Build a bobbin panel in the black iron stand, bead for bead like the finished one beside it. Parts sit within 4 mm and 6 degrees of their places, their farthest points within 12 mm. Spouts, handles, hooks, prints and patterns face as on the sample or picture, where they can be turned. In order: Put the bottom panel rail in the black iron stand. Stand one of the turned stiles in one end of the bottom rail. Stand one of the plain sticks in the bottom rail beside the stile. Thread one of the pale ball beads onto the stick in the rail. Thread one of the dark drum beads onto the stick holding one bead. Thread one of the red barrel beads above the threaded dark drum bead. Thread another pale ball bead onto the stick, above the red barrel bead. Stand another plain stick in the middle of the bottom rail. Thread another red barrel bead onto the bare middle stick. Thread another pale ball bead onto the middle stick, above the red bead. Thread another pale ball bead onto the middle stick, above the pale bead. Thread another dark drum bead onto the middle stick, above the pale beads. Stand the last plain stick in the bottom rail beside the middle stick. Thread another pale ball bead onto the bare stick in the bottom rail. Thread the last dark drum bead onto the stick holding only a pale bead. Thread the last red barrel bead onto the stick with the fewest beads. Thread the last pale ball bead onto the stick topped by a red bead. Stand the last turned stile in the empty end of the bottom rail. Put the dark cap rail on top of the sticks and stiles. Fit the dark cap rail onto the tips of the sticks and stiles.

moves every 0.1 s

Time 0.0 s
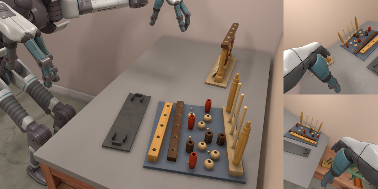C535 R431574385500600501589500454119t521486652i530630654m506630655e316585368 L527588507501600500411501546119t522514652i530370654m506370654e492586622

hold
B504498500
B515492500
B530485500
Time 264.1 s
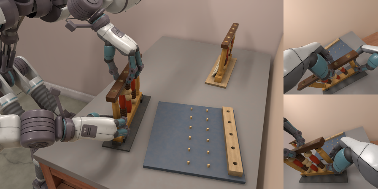C535 R478632403531550581593503462020t522536653i530577655m506576654e325592346 L484603426502600499404503528023t522465653i533422655m509422654e512544536

Rt500500499i500501500m500501500
Rt500499500m500502500
Rt500495500i500505500m500506500
Rt500491500i500509499m500511500
Rt500490500i500511499m500511500
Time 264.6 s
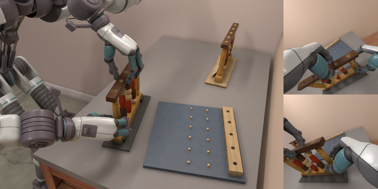C535 R478632404531550581593503462034t522529653i530584655m506585654e325592346 L484603426502600499404503528023t522465653i533422655m509422654e512544536

Rt500491500i500510500m500510500
Rt500496500
hold
hold
R498500496
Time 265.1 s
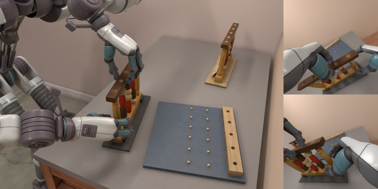C535 R478632404531550581593503462048t522524653i530592655m506593654e325592346 L484603426502600499404503528023t522465653i533422655m509422654e512544536

R496500491
R493500483
R490500477 L500500500
R484495472
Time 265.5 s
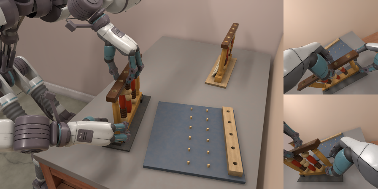C535 R476632397532550581593503462048t522524653i530592655m506593654e322591346 L484603426502600499404503528023t522465653i533422655m509422654e512544536

R478489472
R471478476
R466470481
R463466484
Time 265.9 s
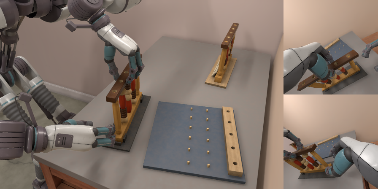C535 R467626388532550580592502462048t522524653i530592655m506593654e309582348 L484603426502600499404502528023t522465653i533422655m509422654e512544536

R464466487
R470471488
R476478490
R484487492e486487506 Le501500500
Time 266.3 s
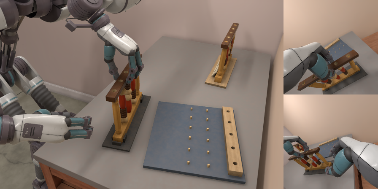C535 R452612382532550580592502462048t522524653i530592655m506593654e297567352 L484603426502600499404503528023t522465653i533422655m509422654e512544536

R491492495e491497504 Le501500500
R496495497e496501501
Re498500500
R499501500
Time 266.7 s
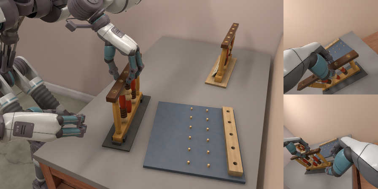C535 R449609380532550581592502462048t522524653i530592655m506593654e295566354 L484603426502600499404503528023t522465653i533422655m509422654e512544536

hold
hold
L501500500499499500500
L503501500
L504502500
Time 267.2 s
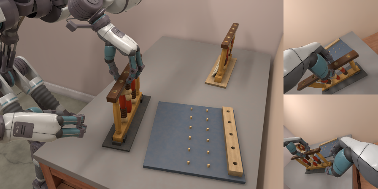C535 R449610380532550581593502462048t522524653i530592655m506593654e294566354 L485604426502600498404503528023t522465653i533422655m509422654e512544536

L504502500
L502503500499499500500
L500503500e500498501
L500503500
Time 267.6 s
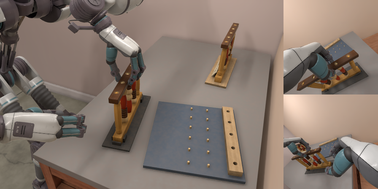C535 R449610380532550581593502462048t522524653i530592655m506593654e295566354 L486605426502600497404503527023t522466653i533422655m509422654e512545537

L500502500
L500503500
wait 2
L500502500t502485496i499508498m500506498
L500501500t500499500i500501500m500501500
Lt500501500i500499500m500499500
hold
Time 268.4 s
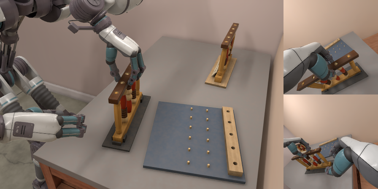C535 R449610380532550581593502462048t522524653i530592655m506593654e295566354 L486605426502600497404503527027t522468653i533420655m509421654e512544537

Li500499500m500499500
Lt500500499i500499500m500499500
Lt500504500i500495500m500494500
Lt500508500i500489500m500489500
Lt500508500m500490500
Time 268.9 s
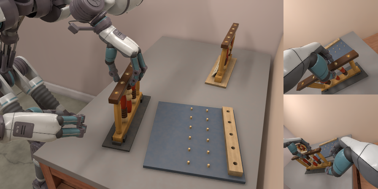C535 R449610380532550581593502462048t522524653i530592655m506593654e295566354 L486605426502600497404503527041t521473653i533412655m509412654e512544537

Lt500504500
hold
hold
L500496500
L500491500
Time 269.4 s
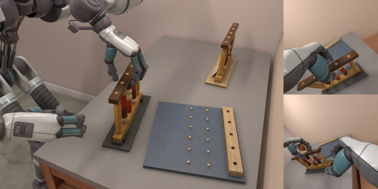C535 R449610380532550581593502462048t522524653i530592655m506593654e295566354 L486604426502600497404503527047t521476653i533409655m509409654e512544537

L500485500
L500482499
L499482495
L498485491t500498500i500503500m500501500
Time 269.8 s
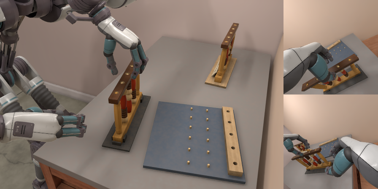C535 R449609381532550581593502462048t522524653i530592655m506593654e295566354 L485597425502600497404503527046t521476653i533409655m509409654e511541537

L496489486t500495500i500506500m500505500e495489487
L494493483t500492500i501509500m500508500e495493483
L492497483501500500500t500490500i500510500m500510500e495497480
L492500484t500490500m500511500e496501481
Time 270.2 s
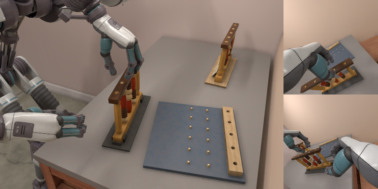C535 R449610380532550581593502462048t522524653i530592655m506593654e295566353 L483595419502600498404503527030t521468653i534418655m509417654e509539530

L492502486t500491500i500506499m500505500e496499484
L492503486500500501500t500498500i500505500m500505500
L492502486t500498500
L492503486501500501500i500501500
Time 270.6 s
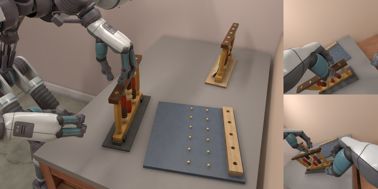C535 R449610380532550581593502462048t522524653i530592655m506593654e295566354 L479596412501600498404502527015t522461653i533425655m509425655e508539523

L492502486t501490498i499504498m500504498
L492503486t500499500i500500499m501500500
L493502488500499500500t500498500i500502500m500501500
L494502491t500495498i500503499m500503499
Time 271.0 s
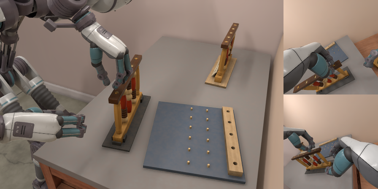C535 R449610380532550581593503462048t522524653i530592655m506593654e295566353 L477597407501600499403501526010t522457653i533426654m509426654e506540516

L497501495t500501500i500498500m499500500
L499500498t499503501i501497501m500498501
hold
hold
hold
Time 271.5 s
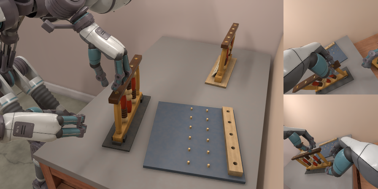C535 R449610380532550581593502462048t522524653i530592655m506593654e295566354 L476597406501600499403501526012t521458653i534425655m509426655e505540514

L500504500e500498501
L500507500500500501500
L500510501
L499511501
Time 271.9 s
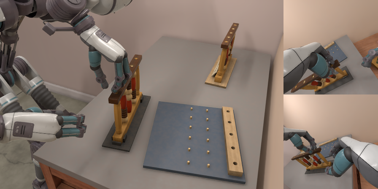C535 R449610380532550581593502462048t522524653i530592655m506593654e295566353 L476599406500600499403500526013t521459653i534425655m509426655e505540514

L499510500
L500508499
L500510500
L500511500m500498501
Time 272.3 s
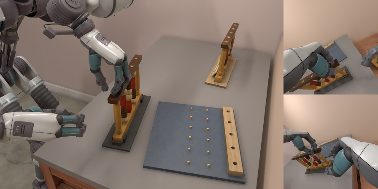C535 R449609381532550581593502462048t522524653i530592655m506593654e295566354 L475601406501600499403501526011t521459653i534427654m509427654e506542514

L500511500i500498501m500497501
Li500497501
Lm501496502
L500511500i500496502m501496502
Li500495502m501495502
hold
Li501494502m500495502
L501507500
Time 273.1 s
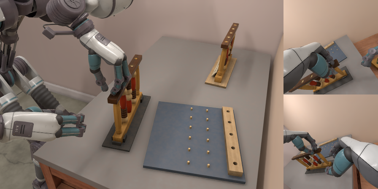C535 R449609381532550581593502462048t522524653i530592655m506593654e295566353 L475601406501600498403502526011t521459653i533427654m509426654e506542514

L501501500m500495503
L501493500i501495502
L501486503e499490504
L503485511i500501499m500501499e501489511
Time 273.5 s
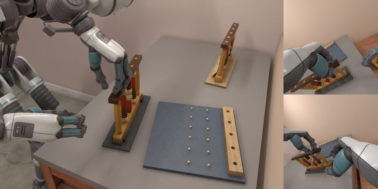C535 R449610380532550581593503462048t522524653i530592655m506593654e295566354 L476598406500600499403500526017t521459653i534421656m509421656e505540515

L505490522i500504498m500503498e505492521
L508497534
L511499541m500502499
L512501545
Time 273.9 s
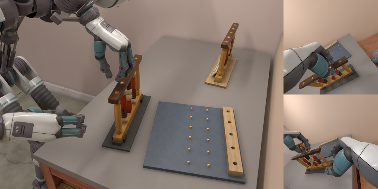C535 R449609380532550581593502462048t522524653i530592655m506593654e294566354 L478596419500600499403500526013t521459653i534425654m509424654e509539527

L512501546e509500546
L512500546
L511500546
L512500547
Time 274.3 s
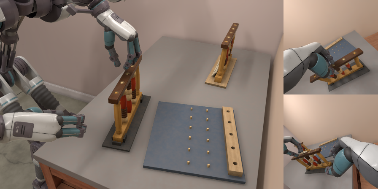C535 R449609380532550581593502462048t522524653i530592655m506593654e294566354 L483596435500600499403500526013t521459653i534425654m509425654e512540547

L512500547e501503550
L512500545e498500549
L510501542
L508502533501500500500
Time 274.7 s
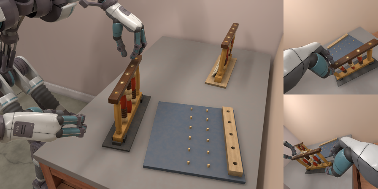C535 R449609380532550581593502462048t522524653i530592655m506593654e295566354 L488596457500600499403500526013t521459653i534425654m509425654e512542568

L506506524
L504510512
L501513504
L500513500
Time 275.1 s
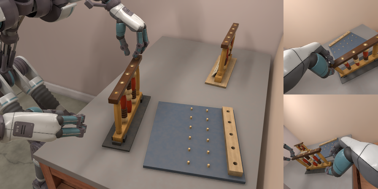C535 R449610380532550581593502462048t522524653i530592655m506593654e295566354 L490599463500600499403500526013t521459653i534425654m509425654e512545576

L500511499
L500510500e500501498
L500512500i500498501m500499501
Li500497502
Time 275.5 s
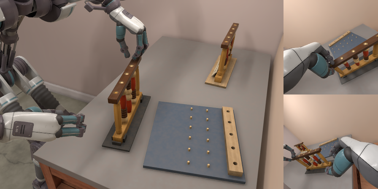C535 R449609381532550581593502462048t522524653i530592655m506593654e295566353 L490601463501600499403502526010t521459653i533428653m509427653e512545576

hold
Li501495502m500496502
Li501494502
Li501493503
Li501492503m501495503
hold
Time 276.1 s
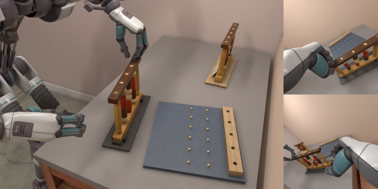C535 R449609381532550581593502462048t522524653i530592655m506593654e295566353 L489601463502600498403502526010t521459653i533428654m509426654e512545576

L500508500i502492503
L500502500t500502500i502490502m501494502
L500491500t500505500i501486502m500491502
L499478499t500508500i501484501m500488501
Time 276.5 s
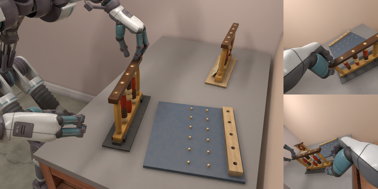C535 R449610380532550581593503462048t522524653i530592655m506593654e295566353 L489600463501600500403501526020t521461653i534419656m510420656e512545575

L494463498t500510500i500491499m500490499e495477497
L489456498t500511500i499495498m500493498
L488458498t500511500i499496499m500494499
L491466498
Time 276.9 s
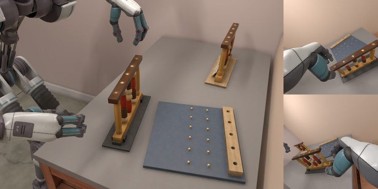C535 R449609380532550581593502462048t522524653i530592655m506593654e295566354 L486583463500600499403500526044t521473653i534408655m510409655e510536574

L495477498
L497486499
hold
L499498500
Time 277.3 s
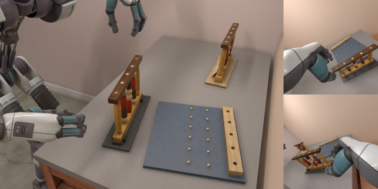C535 R449610380532550581593502462048t522524653i530592655m506593654e295566354 L484577462500600500403500526050t521477653i534407655m510407655e509532572

hold
hold
hold
hold
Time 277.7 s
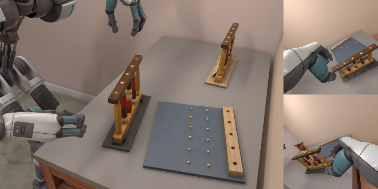C535 R449609380532550581593502462048t522524653i530592655m506593654e295566354 L484576462500600500403500526050t521477653i534407655m510407655e509532572

hold
hold
hold
hold
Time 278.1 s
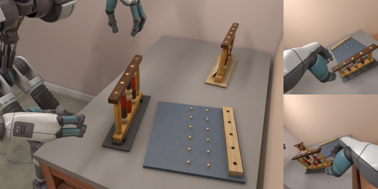C535 R449609380532550581593502462048t522524653i530592655m506593654e295566354 L484576462500600500403500526050t521477653i534407655m510407655e509532572

done
